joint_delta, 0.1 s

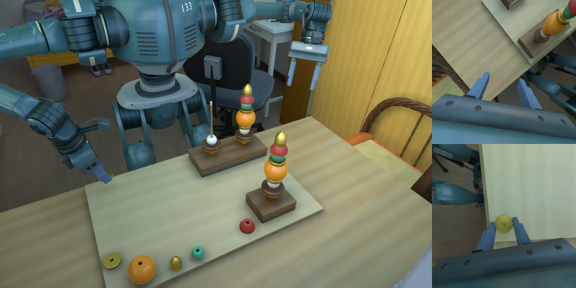R joints 99 82 -117 127 -83 63 -58, 316 -271 858, -4 33 -94, 99 14 0, 36. L joints 118 110 -107 133 -80 80 -26, 306 357 969, 27 -32 -91, -77 -64 0, 60. Torso joints 362. Base. Camera 958 -255 1404, -71 34 -62, 44 90 0

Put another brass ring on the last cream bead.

R530451545549514522638490
